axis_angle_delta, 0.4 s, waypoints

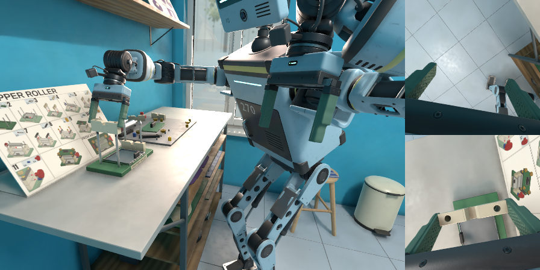R 651 -75 175, 27 32 -91, 77 -63 1, 99. L 350 394 267, 19 8 -98, 1 -100 -8, 110. Base. Camera 643 670 370, -39 -86 -32, -91 40 4

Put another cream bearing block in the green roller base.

right position: 0.0 0.0 -6.8; rotation: 0.89 -0.37 -0.26 0.1; gripper: 9.0
left position: 0.0 0.0 0.0
base: 0.0 0.0 0.0
